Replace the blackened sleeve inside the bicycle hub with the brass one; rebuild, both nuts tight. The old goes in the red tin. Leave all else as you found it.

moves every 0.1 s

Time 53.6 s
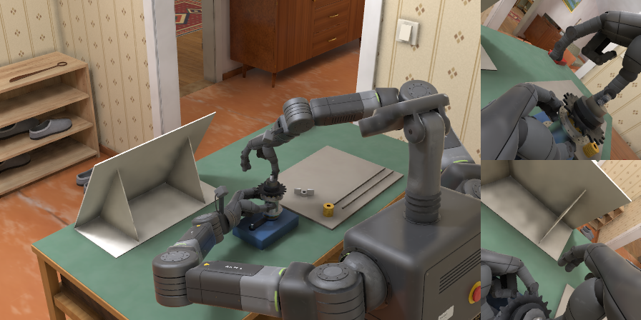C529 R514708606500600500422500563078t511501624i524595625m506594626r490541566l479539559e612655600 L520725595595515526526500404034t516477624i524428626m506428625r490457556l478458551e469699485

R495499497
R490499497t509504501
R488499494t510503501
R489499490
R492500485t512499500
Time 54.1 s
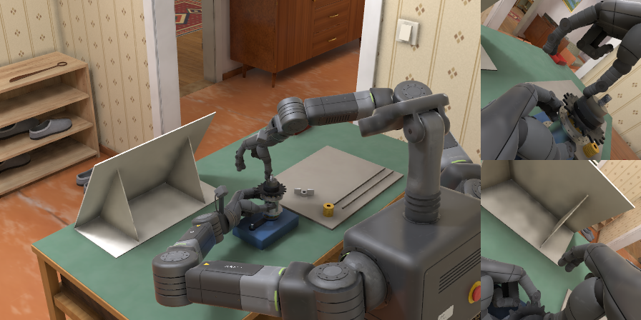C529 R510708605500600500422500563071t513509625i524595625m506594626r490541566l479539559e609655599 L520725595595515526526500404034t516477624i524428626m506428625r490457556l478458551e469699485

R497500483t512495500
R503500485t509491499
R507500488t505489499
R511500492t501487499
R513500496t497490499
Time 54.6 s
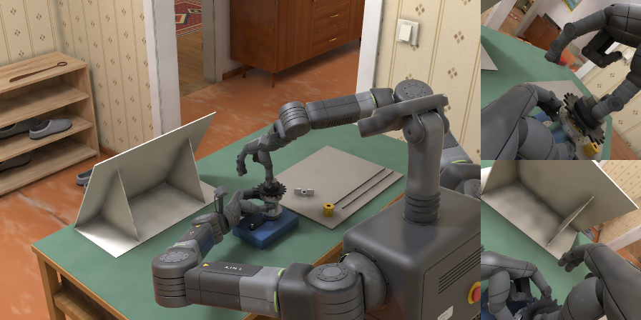C529 R512708600500600500422500563080t524499625i524595625m506594626r490541566l479539559e609654599 L520725595595515526526500404034t516477624i524428626m506428625r490457556l478458551e469699485

R512499502t495494499
R510499506t494497499
R507499509t493499499e506499501
R504499511t491502500
R499498511t490504500
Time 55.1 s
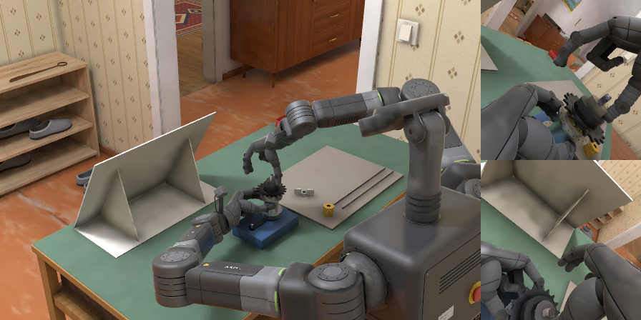C529 R516708603500600500423500563088t519491623i524595625m506594626r490541566l479539559e614654600 L520725595595515526526500404034t516477624i524428626m506428625r490457556l478458551e469699485

R494498511t491507501
R490498507t495509501
R487498502t500509501
R487498496t503509501
R489498492t506507502
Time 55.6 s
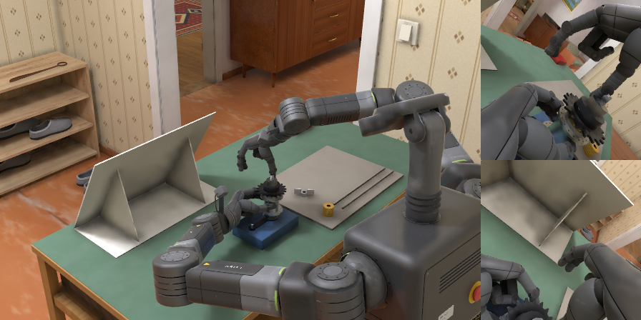C529 R511708606500600500422500563079t505501623i524595625m506594626r490541566l479539559e610655599 L520725595595515526526500404034t516477624i524428626m506428625r490457556l478458551e469699485

R492499488t509505502
R496499485500501500500t512501502
R500499483t514497501
R504500484t515491500
R509501487t513484499
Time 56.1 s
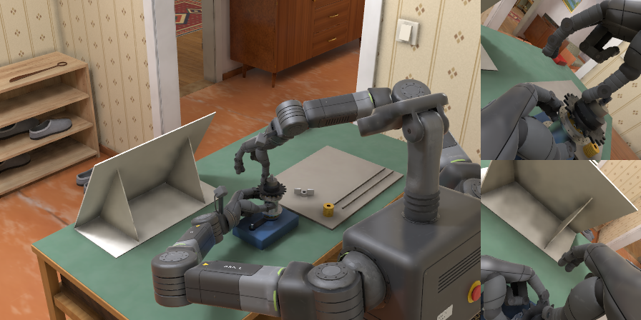C529 R510708601500600500423500563066t520513625i524595625m506594626r490541566l479539559e608654599 L520725595595515526526500404034t516477624i524428626m506428625r490457556l478458551e469699485

R513501492t507481499
R514500500t500482498
R512499506t496488498e511499502
R507499508t494494499
R504498510t493498500
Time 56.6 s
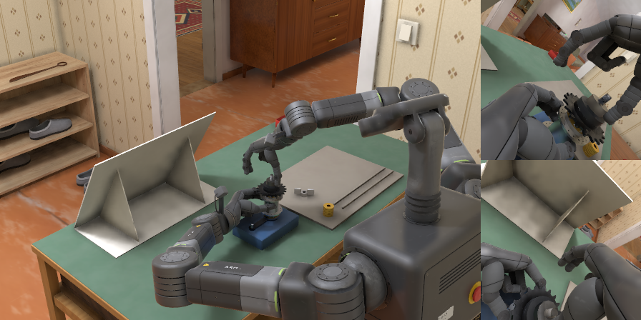C529 R516708602500600500423500564089t521491623i524595625m506594626r490541566l479539559e613654599 L520725595595515526526500404034t516477624i524428626m506428625r490457556l478458551e469699485

R499499510t494502501
R495499510t493505501 Lt503463485
R491499507t494509501
R488499503t497512502
R487499498t501512502
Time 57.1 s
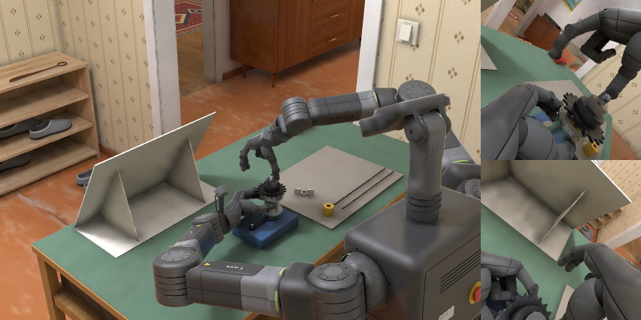C529 R513708607501600500423500564086t507494623i524595625m506594626r490541566l479539559e611655599 L520725595595515526526500404034t515477624i524428626m506428625r490457556l478458551e469699485

R488498493t506510502
R491498488t509509502
R494499484t513506501
R498499483t517503501
R502500482t520497501
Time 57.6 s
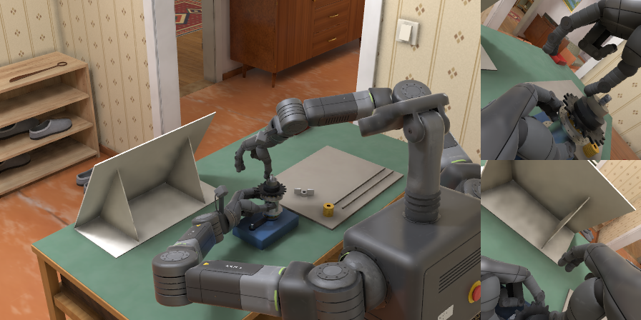C529 R510707604500600500422500563066t506513623i524595625m506594626r490541566l479539559e608655599 L520725595595515526526500404034t515477624i524428626m506428625r490457556l478458551e469699485

R507501485t519488501e502496499
R512502490t512483500e506496500
R513500498t503483499
R512499504t498487499
R508499507t496493499
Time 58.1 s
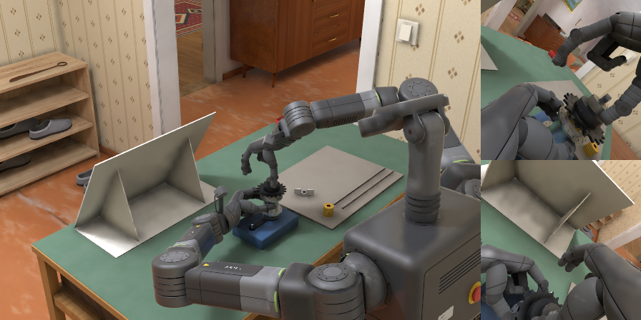C529 R515708601500600500423500564084t526495624i524595625m506594626r490541566l479539559e612653599 L520725595595515526526500404034t515477624i524428626m506428625r490457556l478458551e469699485

R505499510t492497500
R501499510t493500500
R497499511t491504501
R492499509t490507501
R488499507t489512502
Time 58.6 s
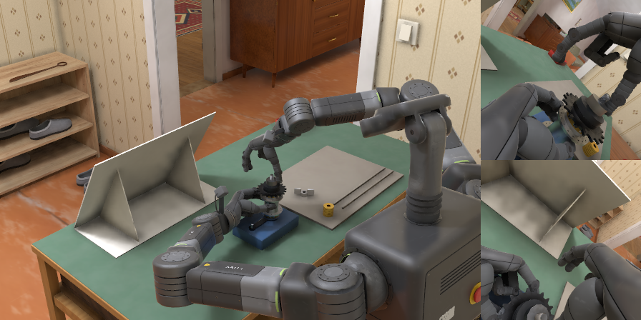C529 R515708605501600500423501564092t516488622i524595625m506594626r490541566l479539559e612655600 L520725594595515526526500404034t515477624i524428626m506428625r490457556l478458551e469699485

R485499501t495515502
R486499494t501513502
R490498488t506511502 L500499498501500500500
R494498485t510507502 L500499498
R498499484t513501501
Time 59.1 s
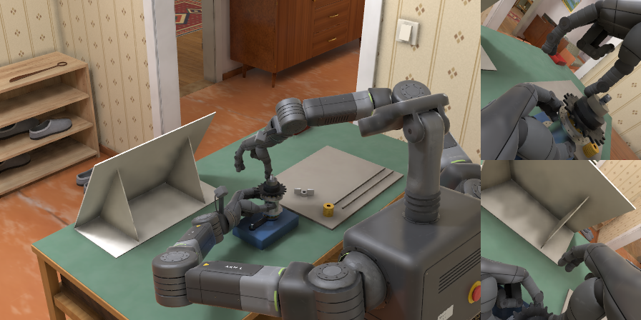C529 R510708605500600500423500563071t505509624i524595625m506594626r490541566l479539559e608655599 L520725595595515526526500403034t515477624i524428626m506428625r490457556l478458551e469699485

R503499484t514495501
R508500486t513489500e504495499
R511501489t510483500
R513501496t503480499
R513500502t497481498
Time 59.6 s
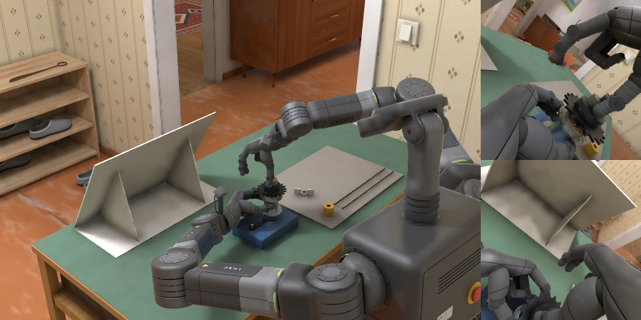C529 R513708600500600500423500564078t525501625i524595625m506594626r490541566l479539559e610653599 L520725594595515526526500404034t515477624i524428626m506428625r490457556l478458551e469699485

R510499503t494486498
Rt492492498
R501499500t493501500
Rt495506501
Rt497507502
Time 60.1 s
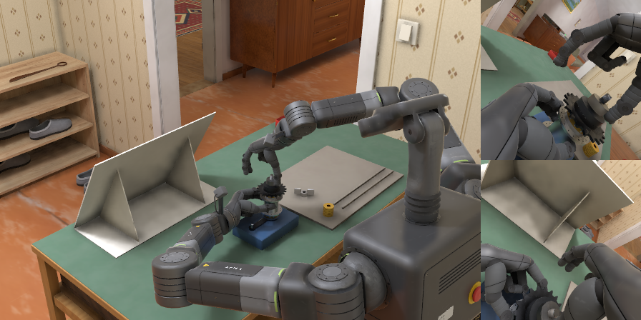C529 R515708601500600500423500564086t516493624i524595625m506594626r490541566l479539559e612653599 L520725595595515526526500403034t515477624i524428626m506428625r490457556l478458551e469699485

Rt498508501
R501499501t498508501
R502499506t498509501
R502499511t498509501
R499499513t498511501
R494499511t498512501
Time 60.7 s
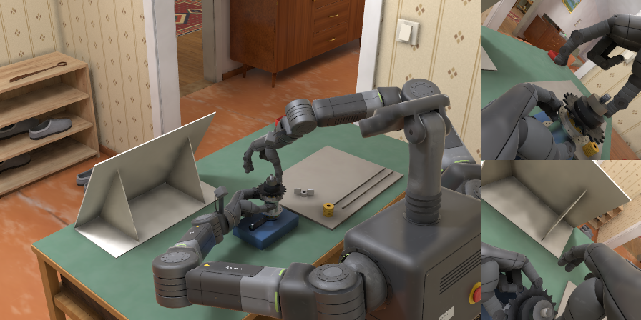C529 R516708604500600500423500564085t513494623i524595625m506594626r490541566l479539559e613654600 L520725595595515526526500403034t515477624i524428626m506428625r490457556l478458551e469699485

R489499507t501513502
R487498501
R487498496t506508502
R489498491t507504501
R493499488t508500500
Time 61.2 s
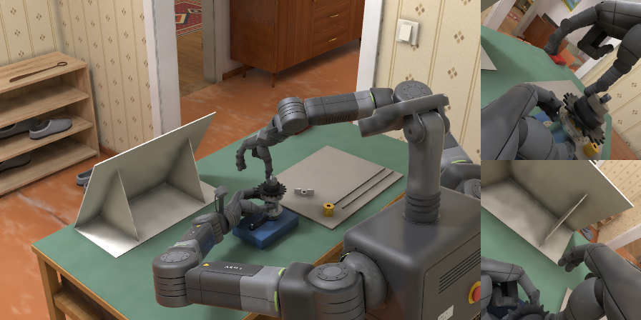C529 R510708606500600500423500563071t511509625i524595625m506594626r490541566l479539559e608655599 L520725595595515526526500403034t515477624i524428626m506428625r490457556l478458551e469699485

R497499486t508496500
R501499485t507492500e500495498
R506500486t505488499e502496499
R510500490t503486499e507498501
R513500495t498484498e508500502
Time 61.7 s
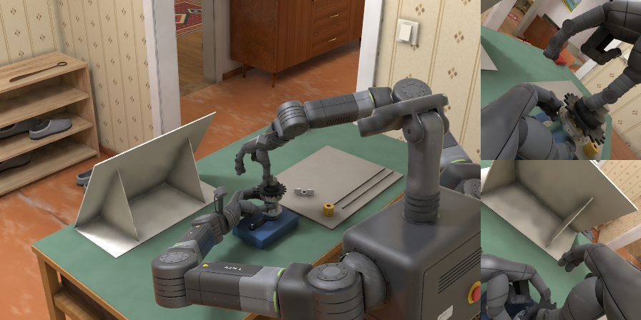C529 R510708600500600500423500564070t522509625i524595625m506594626r490541566l479539559e609653598 L520725595595515526526500404034t515477624i524428626m506428625r490457556l478458551e469699485

R514499501t495486498e510499502
R512499505t493490498
R508499509t491495499
R504499511t494500500
R499499511t496503500
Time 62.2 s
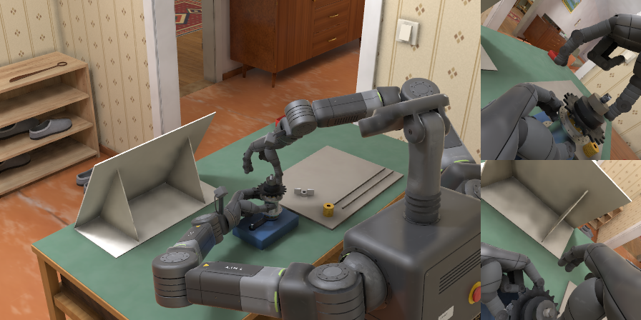C529 R516708603500600500423500564088t514491623i524595625m506594626r490541566l479539559e613654599 L520725595595515526526500404034t515477624i524428626m506428625r490457556l478458551e469699485

R494499508t498505501
R491499505t501506501
R489498501t503506501
R488498496t506506501
R489499491t508504501
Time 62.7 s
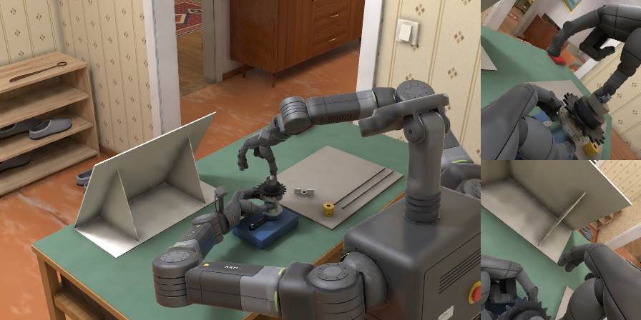C529 R512708607500600500423500563080t507500623i524595625m506594626r490541566l479539559e610655599 L520725595595515526526500403034t515477624i524428626m506428625r490457556l478458551e469699485

R493499487t511501502
R497499484t513497501
R501500483t513492501
R507501486t507488499
R512501491t501486499
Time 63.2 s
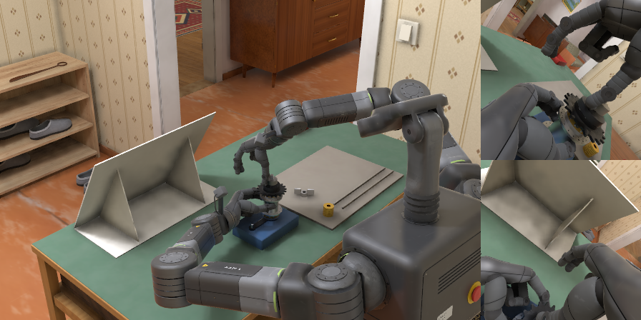C529 R510708600500600500423500563077t522503625i524595625m506594626r490541566l479539559e608654598 L520725595595515526526500404034t515477624i524428626m506428625r490457556l478458551e469699485

R513499497t498492499e510496501
R512499502t496495499
R509499503t494499499
R505499502t494501500
Rt495503500
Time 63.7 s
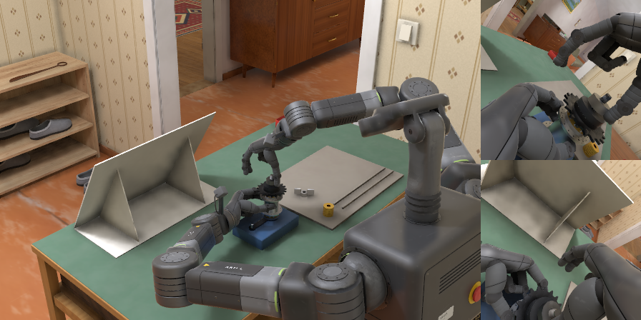C529 R515708601500600500423500564086t518493623i524595625m506594626r490541566l479539559e612653599 L520725595595515526526500403034t515477624i524428626m506428625r490457556l478458551e469699485

Rt496504501
Rt497506501
R502498499t499504501i500493501m500496500
R507497498t501503501i500488501m500490500
R511493497i500487501m500488500
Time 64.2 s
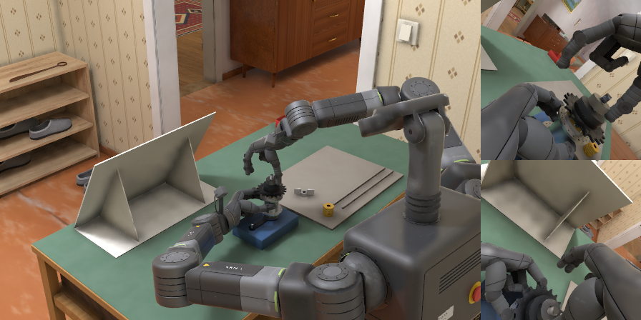C529 R516707601500600500423500564078t514496624i524588626m506590626r490541566l479539559e614653599 L520725595595515526526500403034t515477624i524428626m506428625r490457556l478458551e469699485

R511484497i500489500m500488500
R510476499i500489500m500488500
R514472502t500505500i500499499m500498499
R523474507t501524500i499493498m500493497r500500498l500500498 L501498500
R534482513t500502500i500497500m500496500r500499500l501500500e533497501 L501495500
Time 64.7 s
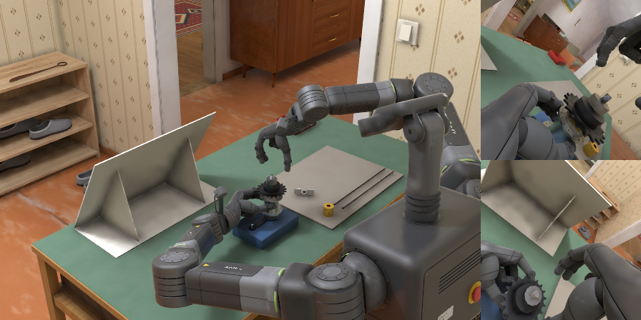C529 R524696602500600500423500564057t515504625i524576625m506577625r490541566l478539559e622650599 L520725595595515526526500403034t515477624i524428626m506428625r490457556l478458551e469699485

R541488517t500501500m500496501e541501501 L501492499
R544490518t500500499r500500501l500500501 L501490499
R544490517t500508499 L501489499t506464486
R544489516t500510500 L500488499
R537492513t500511500 L500490498
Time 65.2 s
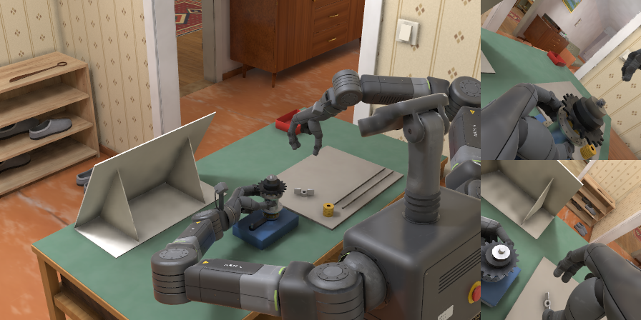C529 R546691611500600500423500564045t515513624i524573626m506573625r490540566l479539559e644653599 L520723595595515526526500404034t513477624i523428626m506428625r490457556l478458551e468697484

R521495507t501519497i499491498m500491497r500500499l500500499 L500492498
R505498501t500501500i500500499m500499500r499500500l501500500
Rt500501500i500501500 Lt508463486
Rt499496501m500505501r500500501l500500501
hold
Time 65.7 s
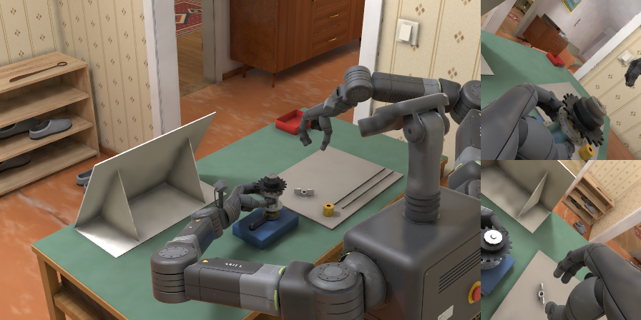C529 R552690614500600500423500564035t515521624i524572625m506571625r490540566l479539559e649655598 L520721595595515526526500403034t514477624i523428626m506428625r490457556l478458551e468696484

Ri500501500m500501500
R500498498 L500497498
hold
hold
L500479498
L500461498
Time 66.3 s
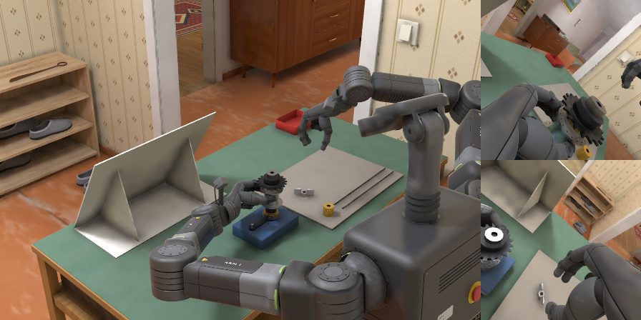C529 R551690614500600500423500564036t515521624i524573625m506573625r490540566l478539560e649655598 L520716595595515526526500403034t514477624i523428626m506428625r490457556l478458551e468695484

L501450498
L501454498e498462499
R500499498 L500455498e501458501
L497456497e502460499
L490466485e498469486
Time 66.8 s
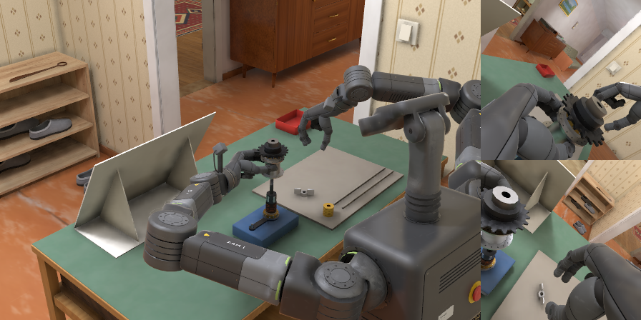C529 R552690613500600500423500564036t515521624i524573625m506573625r490540566l478539560e649655598 L520693594595515526526500403034t514477624i524428626m506428625r490457556l478458551e467674483

L481481471e494478475
L474490462e491488465
L472495459t508463485
L472498459
L472499459500501500500
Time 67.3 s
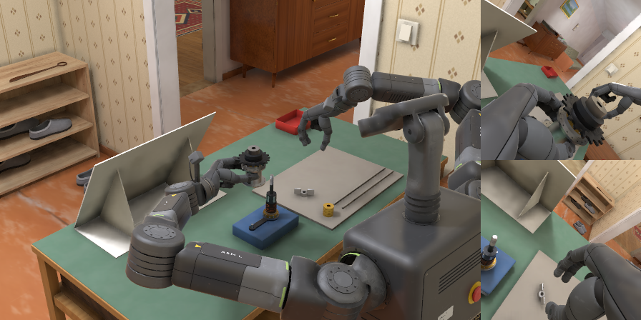C529 R551690613500600500423500564036t515521624i524573625m506573625r490540566l478539560e649655598 L507691576595515526527500404034t514477624i524428626m506428625r490457556l478458551e462668464

L474499460
R499499498 L473499460
R487501490e486491500 L473499460
R473503481 L473498460
R466503477 L473498460
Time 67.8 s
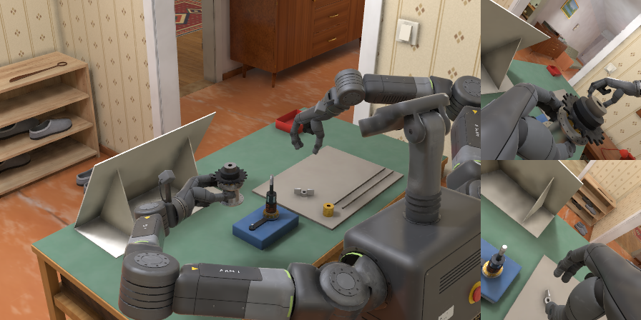C529 R544691608500600500423500564036t515521624i524573625m506573625r490540566l478539560e643652598 L491691553595515526526500403034t515477624i524428626m506428625r490457556l478458551e462668444

R465503477 L471499459
R467503478 L472499460
R467504478e464490497 L474499461
R468503479 L475498461
R470503480 L476498463
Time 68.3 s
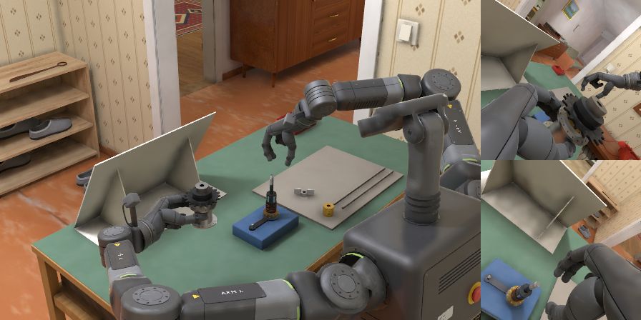C529 R525693597501600500423500564036t515521624i524573625m506573625r490540566l478539560e624647598 L476691532595515526526500403034t515477624i524428626m506428625r490457556l478458551e465672427

R482502487 L485498477
R495500495
hold
hold
hold
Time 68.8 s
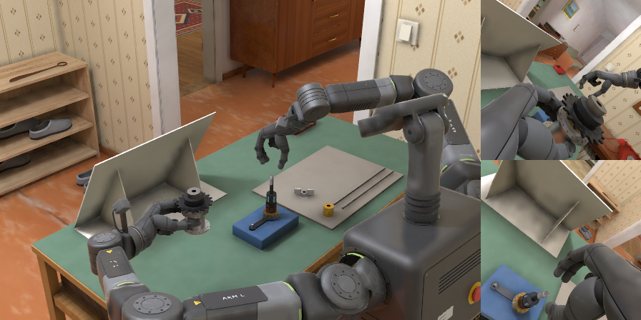C529 R522694595500600500423500564036t515521624i524573625m506573625r490540566l478539560e619647597 L473692528596515525526500403034t515477624i524428626m506428625r490457556l478458551e466673423

hold
R501516499
R501533500
R502539501e497514506
R502537500e498512505
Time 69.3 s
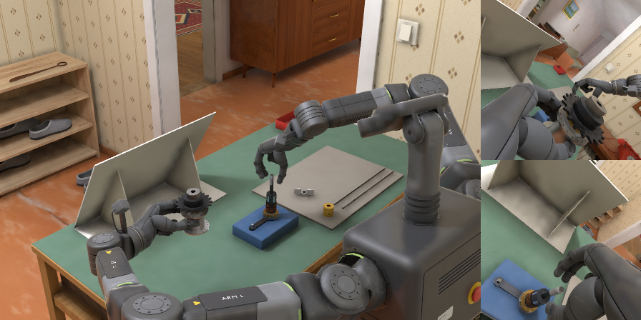C529 R521707595500600500423500564036t515521624i524573625m506573625r490540566l478539560e618651599 L473692528596515525526500403034t515477624i524428626m506428625r490457556l478458551e466673423

R502534499e497513505
R502530499e496514505
R502522500e496510503
R502514500
R501507500
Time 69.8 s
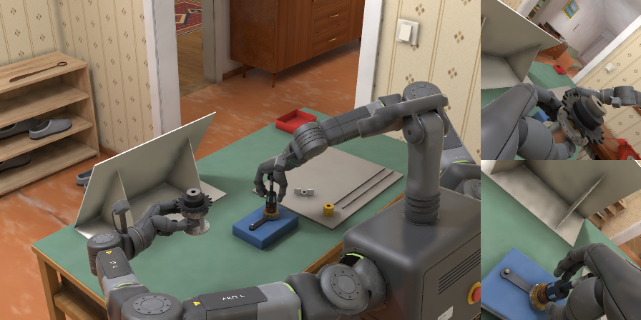C529 R521720594500600500423500564036t515521624i524573625m506573625r490540566l478539560e616657601 L473692528596515525526500403034t515477624i524428626m506428625r490457556l478458551e466673423

hold
hold
hold
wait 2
R503499501
hold
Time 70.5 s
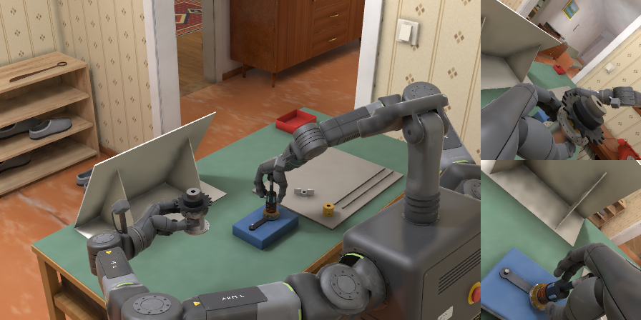C529 R522720595500600500423500564036t515521624i524573625m506573625r490540566l478539560e616657601 L473692528596515525526500403034t515477624i524428626m506428625r490457556l478458551e466673423

hold
hold
Rt500505500i500495500m500495500
hold
Rt500505500m500495500
Rt500504500i500495500m500495500
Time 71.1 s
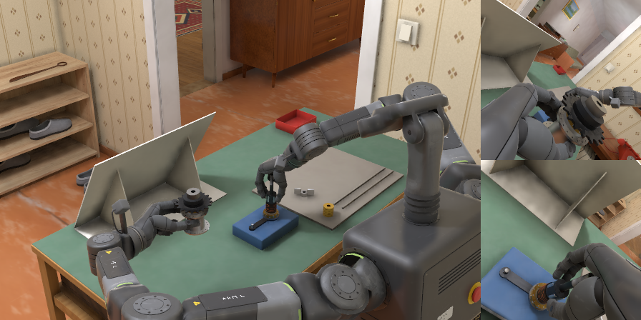C529 R522720595500600500423500564027t515526624i524568625m506568625r490540566l478539560e616657601 L473692528596515525526500403034t515477624i524428626m506428625r490457556l478458551e466673423

Rt500504500m500495500
Rt500504500i500495500m500499500
Rt500499500i500495500m500501500
Rt500505498i499498499m500496498r500500499l501500499
Rt501512496i499496498m500492497r500500497l501500497
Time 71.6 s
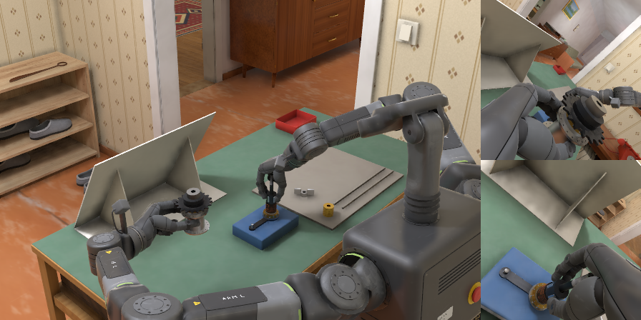C529 R522720595500600500423500564022t515528624i524564626m506566625r490540566l479539560e616657601 L473692528596515525526500403034t515477624i524428626m506428625r490457556l478458551e466673423

Rt501513497i499496498m500493498
Ri499495498r500500497l501500497
Rt501511498i499495499r500500497l500500498
R501494500r500500497l500500498
R501487500t501511497i499494499r500500497l500500498
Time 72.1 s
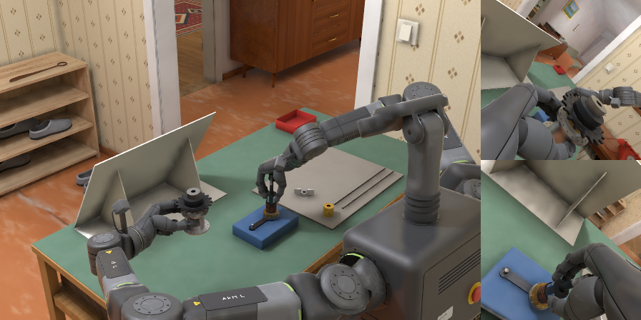C529 R522720595500600500423500564020t515530624i523564625m506565625r490540562l479540556e616657601 L473692528596515525526500403034t515477624i524428626m506428625r490457556l478458551e466673423

R502477500 Lt508463485m499517494
R502466500t500511497r500501497l500501498
R502459500t500513496i499493498m499493497l500501498e504483494
R502458499t501514496m499492497r500501498l500501498e503482493
R505462503500501500500t501515495i499492497r499501498l500501498e505485494
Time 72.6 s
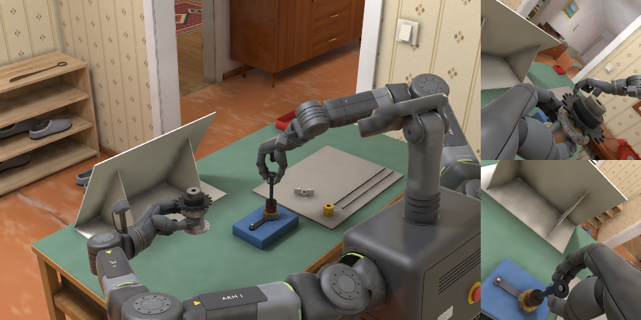C529 R522703595500600500423500564019t515530624i523564625m506565625r490541558l479541552e619650599 L473692528596515525526500403034t516477624i523428626m504429625r490457556l478458551e466673423

R510466509500503500500e510489496
R519475520500506500500r499501499l500501499e518494499
R529488530500509500500r500502499e525501502
R536498538500511500500e530505503
R538501539500511500500
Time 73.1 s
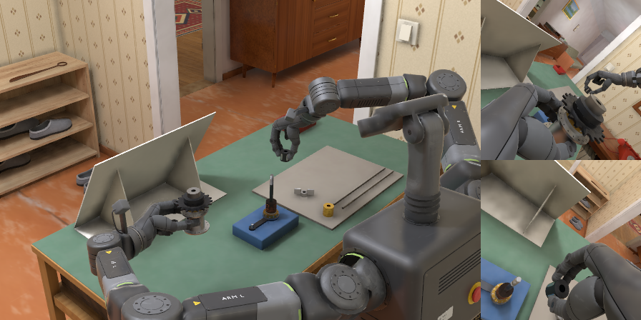C529 R533693607500600500432500573019t515530624i524564625m506564625r490543556l478542551e629648598 L473692528596515525526500403034t516477624i523428626m504429625r490457556l478458551e466673423

R538499539500512500500
R537500539500512500500
R537500539501512500500e525509500 Lt505463485
R537500539501512500500e524506498
R537499539500512500500e522507498
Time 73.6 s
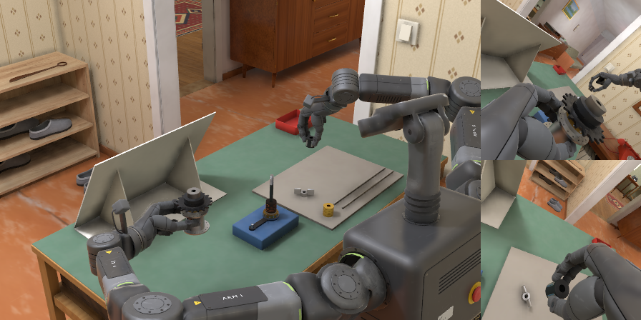C529 R552694628500600500449500586019t515530624i524564625m506564625r490543556l478542551e644653599 L473692528596515525526500403034t515477624i523428626m504429625r490457556l478458551e466673423

R537501539500512500500e518509499
R535509536500511500500e517510499
R531520532500510500500
R522531523501507500500
R513541514501504500500t500515496
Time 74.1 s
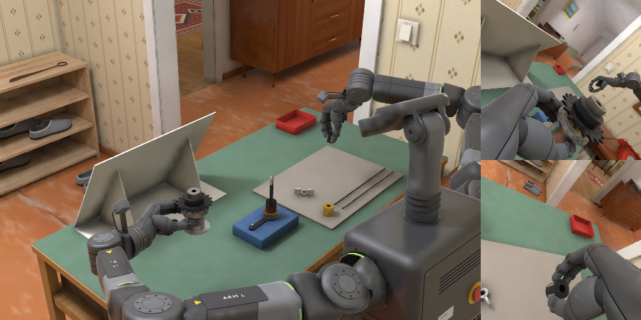C529 R569703646500600500466500594019t515530624i524564625m506564625r490543556l478542551e653660599 L473692528596515525526500403034t515477624i523428626m504429625r490457556l478458551e466673423

R506545505
R503547501e501513503
R501547499
R501547498
R501541499500500500500
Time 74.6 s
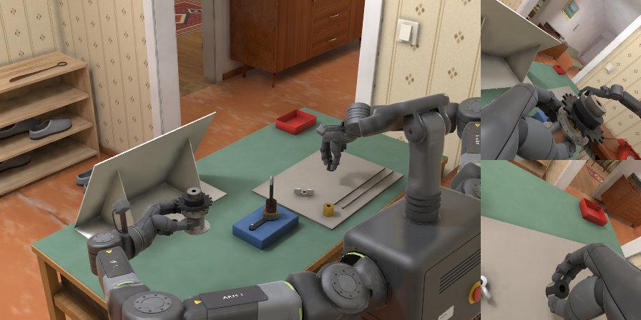C529 R570728648500600500467500594019t515530624i524564625m506565625r490543556l478542551e654668601 L473692528596515525526500403034t515477624i523428626m504429625r490457556l478458551e466673423

R501531499
R501520499
R501513499
R501507499
hold
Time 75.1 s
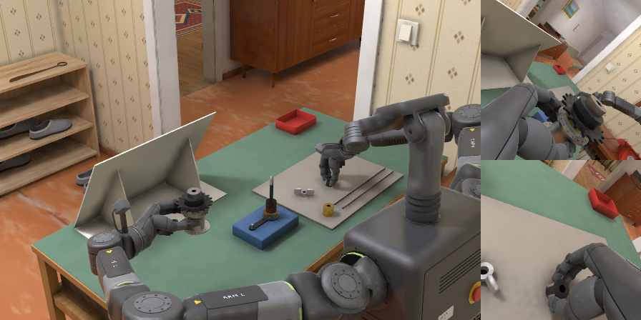C529 R570740648500600500467500594019t515530624i524564625m506564625r490543556l478542551e652672602 L473692528596515525526500403034t515477624i523428626m504429625r490457556l478458551e466673423

hold
Rt500511497i499495499m500494498
Rt500504499i500498499m500498499
Rt500499500i500501500m500501500
Rt500499500i500501500m500501500 Lt505463485
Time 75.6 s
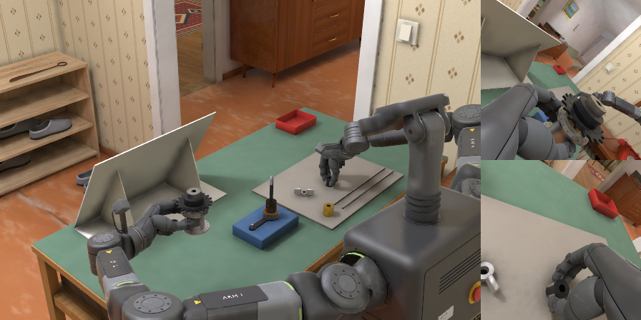C529 R570740648500600500467500594021t515529624i524565625m506565625r490543556l478542551e652672602 L473692528596515525526500403034t515477624i523428626m504429625r490457556l478458551e466673423

Rt500498500i500502500m500502500
Rt500498500i500502500m500502500
Rt500494500i500506500m500506500r500499501l500499501
Rt500493500i500507500m500506500r500499502l500500503
Rr500498506l500499504
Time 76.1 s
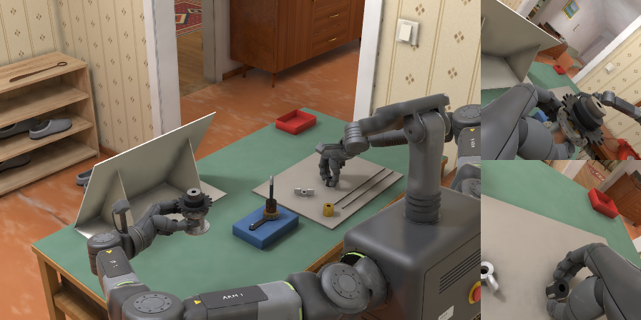C529 R570740648500600500467500594033t515523624i524571625m506571625r490542557l478541552e652672602 L473692528596515525526500403034t514477624i523429626m504428625r490457556l478458551e466673423

Rr500499504l501497504
R501495500m501501500r500499507l501498505
R501477500r500499505e501489499
R501456500
R501446499l500500502
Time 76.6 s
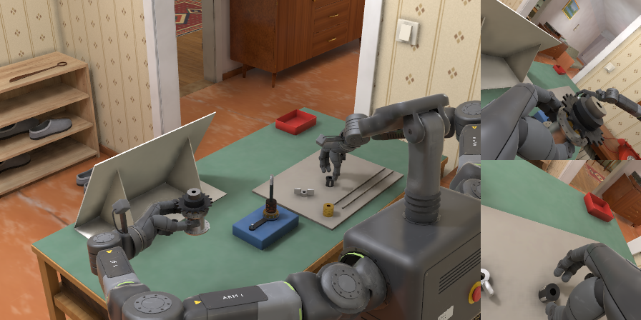C529 R570731648500600500467500594038t514521624i524573625m507573625r490540565l479539558e653669601 L473692528596515525526500403034t514477624i523429626m504428625r490457556l478458551e466673423

R501445499r500500501
R501447499e499482496
R500447498e497481496
R496449494e494482497
R490454487499499502500e492482497
